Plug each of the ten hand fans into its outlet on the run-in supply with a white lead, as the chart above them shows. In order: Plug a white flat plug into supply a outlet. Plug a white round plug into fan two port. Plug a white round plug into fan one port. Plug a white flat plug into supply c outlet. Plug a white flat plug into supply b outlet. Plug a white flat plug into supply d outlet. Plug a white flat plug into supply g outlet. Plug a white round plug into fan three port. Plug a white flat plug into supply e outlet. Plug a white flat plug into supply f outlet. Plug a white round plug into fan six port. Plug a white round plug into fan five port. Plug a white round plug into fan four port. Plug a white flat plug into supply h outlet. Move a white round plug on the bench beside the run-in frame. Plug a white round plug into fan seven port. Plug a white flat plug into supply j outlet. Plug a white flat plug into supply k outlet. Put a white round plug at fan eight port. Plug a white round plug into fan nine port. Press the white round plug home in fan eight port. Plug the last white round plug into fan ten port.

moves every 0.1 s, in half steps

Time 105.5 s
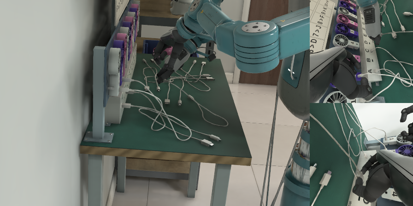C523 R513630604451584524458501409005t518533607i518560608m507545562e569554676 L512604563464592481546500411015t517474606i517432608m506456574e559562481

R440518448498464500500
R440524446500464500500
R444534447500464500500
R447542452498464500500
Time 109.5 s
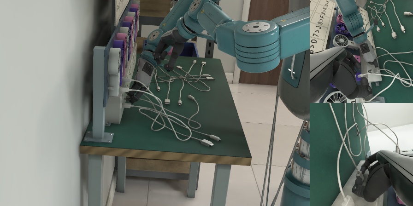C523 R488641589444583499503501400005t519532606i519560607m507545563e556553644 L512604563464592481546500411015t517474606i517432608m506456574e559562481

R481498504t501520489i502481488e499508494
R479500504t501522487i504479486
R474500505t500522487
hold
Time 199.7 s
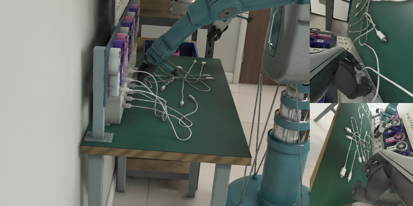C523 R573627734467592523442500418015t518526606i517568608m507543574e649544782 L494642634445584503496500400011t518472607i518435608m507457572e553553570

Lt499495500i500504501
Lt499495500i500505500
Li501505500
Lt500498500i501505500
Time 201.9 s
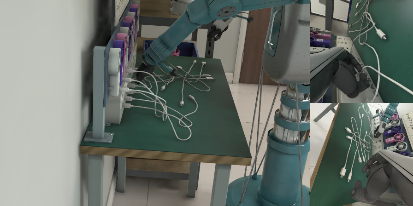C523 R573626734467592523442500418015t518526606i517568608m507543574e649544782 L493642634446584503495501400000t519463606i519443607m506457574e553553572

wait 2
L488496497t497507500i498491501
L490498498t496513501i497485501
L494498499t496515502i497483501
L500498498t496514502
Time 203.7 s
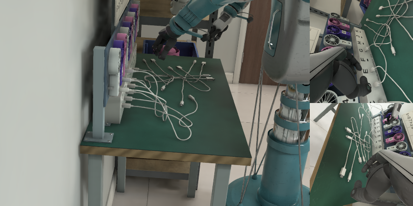C523 R573627734467592523442500418015t518526606i517568608m507543574e649544782 L511612620459590485534500406010t517471606i518436607m506456573e564535545

L521446472502476492500i500498501m500500501e522466476
L514464481501484494500e516474485
L506482489501492496500e508488493
Le502496498
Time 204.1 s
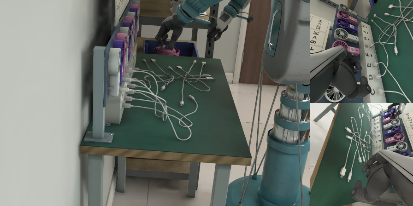C523 R573626734467592523442500418015t518526606i517568608m507543574e649544782 L514604615465592482546500411011t517472606i518435608m506457574e567530541

hold
hold
B500502500
B499510496
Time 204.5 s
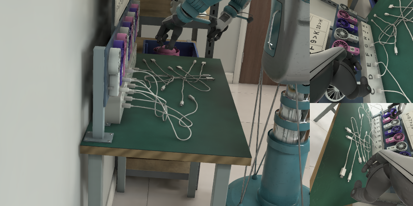C523 R573627734467592523442500418015t518526606i517568608m507543574e649544782 L514604614465592482546500411011t517472606i518435608m506456574e567530540

B498523489
B498538483
B498548479
B497551477
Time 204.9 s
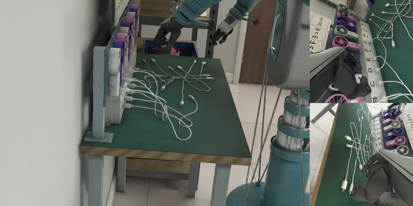C523 R577626720469592525438500422015t518526606i517568608m507543574e655544767 L512604604464592484541500409011t517472606i518435608m506456574e562530529

B497546479
B498535484
B499520491
hold
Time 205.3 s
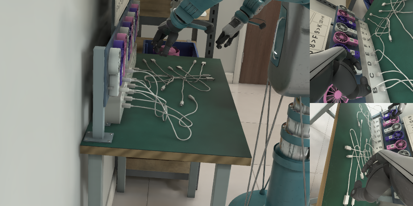C523 R580626709470592526435500424015t518526606i517568608m507543574e661544750 L510604596463592485537500407011t517472606i518435608m506456574e556530518

hold
hold
hold
hold
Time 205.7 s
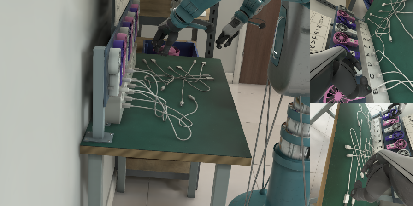C523 R580626710470592526435500424015t518526606i517568608m507543574e661544750 L510604597463592485537500407011t517472606i518435608m506456574e556530518

hold
hold
R484500497500504500500
R467502493500510500500
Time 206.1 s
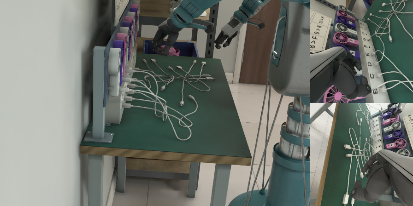C523 R578627709470592527433500426015t518526606i517568608m507543574e659545751 L510604597463592485537500407011t517472606i518435608m506456574e556530518

R450504487502518500500
R441504481502526500500
R442504475502534502500
R453504471502536502500
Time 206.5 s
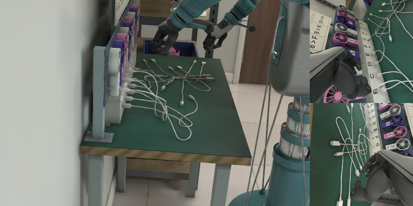C523 R567628705476591533419501441015t518526606i517568608m507543574e641547753 L510604597463592485537500407011t517472606i518435608m506456574e556530518

R463504471502536502500
R469504473503538503500
R475504472503538503500
R477506473502538500500
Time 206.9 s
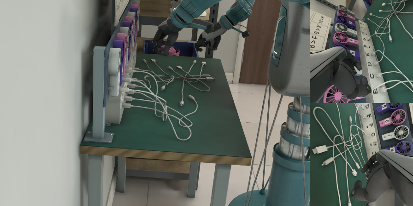C523 R561628700485590540406500465015t518526606i517568608m507543574e621552750 L510604597463592485537500407011t517472606i518435608m506456574e556530518

R481506475502538500500
R483506476504538501500
R485506476504536501500
R487508477504536501500
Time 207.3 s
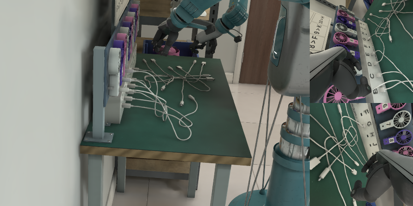C523 R558630695496589545400500492015t518526606i517568608m507543574e605559742 L510604597463592485537500407011t517472606i518435608m506456574e556530518

R491508476504536501500
R493508476504536499500e443526453
R495508478502536498500e449522452
R495506478502536500500
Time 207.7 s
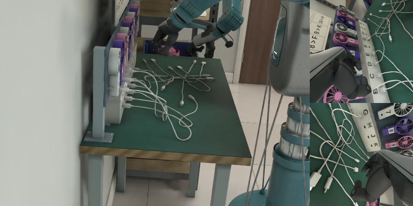C523 R557632690509589546402500519015t518526606i517568608m507543574e593565732 L510604597463592485537500407011t517472606i518435608m506456574e556530518

R496508479502536498500
R498510479504538499500
R500510480504538499500e471526453
R505510479502536498500e463500455
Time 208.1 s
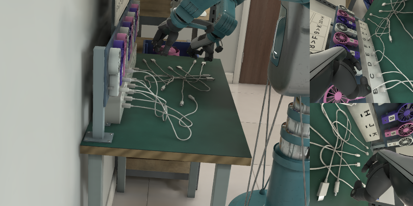C523 R557634685522587543411500545015t518526606i517568608m507543574e587571722 L510604597463592485537500407011t517472606i518435608m506456574e556530518

R506510481502536498500e455478455
R505510485502536498500e457474456
R507510487502536498500e466480460
R509510488502536498500e473488463
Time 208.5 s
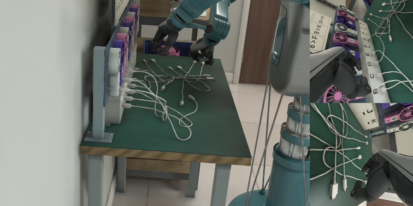C523 R559636682534586537426500567015t518526606i517568608m507543574e578567713 L510604597463592485537500407011t517472606i518435608m506456574e556530518

R511510488502538498500e481494467
R513512488500538498500e486498472
R512510490500538498500e489500477
R512510490501536496500e492504482
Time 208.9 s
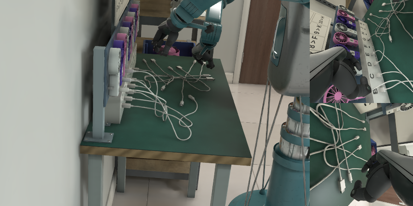C523 R562638679544586527448500585015t518526606i517568608m507543574e575566707 L510604597463592485537500407011t517472606i518435608m506456574e556530518

R512510492501536496500e493502484
R513510495501536496500e493498486
R515510497502536498500e494494490
R515510497500534498500e495494493
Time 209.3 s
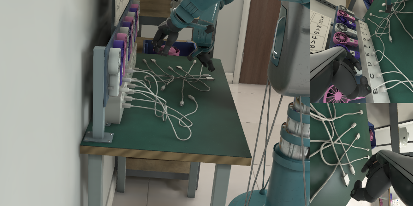C523 R566640677551584515472500596015t518526606i517568608m507543574e573566704 L510604597463592485537500407011t517472606i518435608m506456574e556530518

R511508496500528498500e495494495
R507504497500518498500e497494497
R502502498500510500500
R500500500500504500500
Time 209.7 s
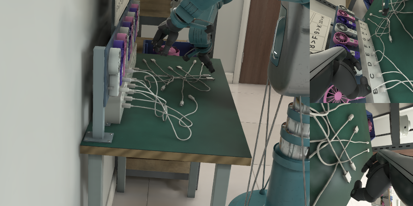C523 R567641677553584509484500599015t518526606i517568608m507543574e573565703 L510604597463592485537500407011t517472606i518435608m506456574e556530518

hold
hold
R500514498e496496491
R502528498e494498482
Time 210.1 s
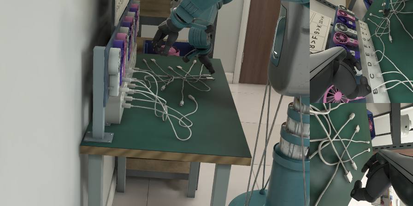C523 R567643677554584509484500599015t518526606i517568608m507543574e572565703 L510604597463592485537500407011t517472606i518435608m506456574e556530518

R501538496e496508481
R501540494
R501534494
R501524494498498500500
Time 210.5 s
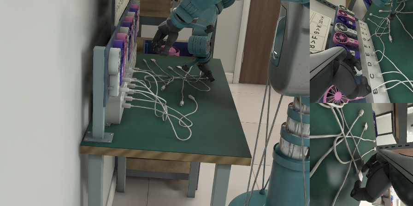C523 R567651675554584509484500599015t518526606i517568608m507543574e572568699 L510604597463592485537500407011t517472606i518435608m506456574e556530518

R501514494
R502510492
hold
R500504498
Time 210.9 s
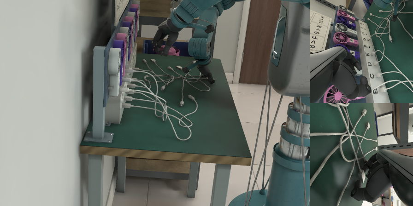C523 R568652674554584509483500599014t517526606i517568607m507543574e572569697 L510604597463592485537500407011t517472606i518435608m506456574e556530518

Rt500502500i500498500
Rt500505500i500496500
hold
Ri501496500
